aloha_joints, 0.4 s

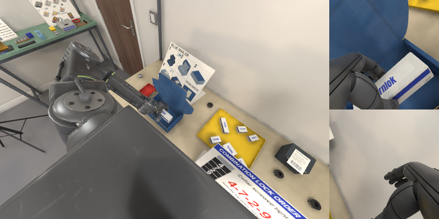R joints 36 72 -21 117 80 -55 5, 522 -279 1305, 29 18 -94, 81 47 34, 81, tips 13 -10 103, 18 89 104, 3 90 105, -11 90 102, -24 88 86. L joints 65 74 -124 126 -7 -48 99, 346 278 974, 0 0 -100, -100 9 0, 35, tips 13 -16 105, 17 -63 106, 3 -64 105, -11 -63 102, -23 -62 91. Torso joints 945. Base. Head 42 60. Camera 103 45 1598, 37 33 -87, 67 -75 0
[1.137, 1.293, -2.157, 2.204, -0.115, -0.829, 1.723, 0.44, 0.013, -0.016, 0.105, 0.017, -0.063, 0.106, 0.003, -0.064, 0.105, -0.011, -0.063, 0.102, -0.023, -0.062, 0.091, 0.629, 1.248, -0.358, 2.041, 1.388, -0.954, 0.088, 1.00, 0.013, -0.010, 0.103, 0.018, 0.089, 0.104, 0.003, 0.090, 0.105, -0.011, 0.090, 0.102, -0.024, 0.088, 0.086, 0.945, 0.000, 0.000, 0.000, 0.730, 1.047]

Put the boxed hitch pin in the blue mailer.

[1.108, 1.259, -2.153, 2.162, -0.142, -0.819, 1.752, 0.25, 0.013, -0.034, 0.101, 0.018, -0.052, 0.103, 0.003, -0.061, 0.104, -0.010, -0.061, 0.101, -0.023, -0.061, 0.091, 0.628, 1.249, -0.357, 2.041, 1.389, -0.954, 0.087, 1.00, 0.013, -0.010, 0.103, 0.018, 0.089, 0.104, 0.003, 0.089, 0.105, -0.011, 0.090, 0.102, -0.024, 0.088, 0.086, 0.945, 0.000, 0.000, 0.000, 0.728, 1.047]
